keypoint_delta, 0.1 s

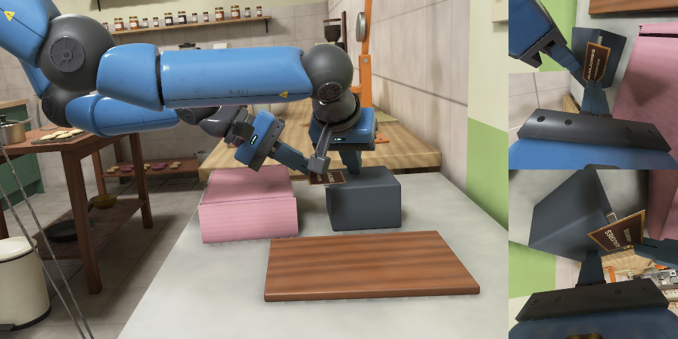R 154 200 767, 28 74 61, -91 0 41, 0. L 76 204 792, 82 57 -5, -57 82 4, 0. Base. Camera 293, -2 25 97, 100 9 0

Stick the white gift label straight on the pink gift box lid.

R500506501498501498498501498 L502499500497504499502497499 B500500500
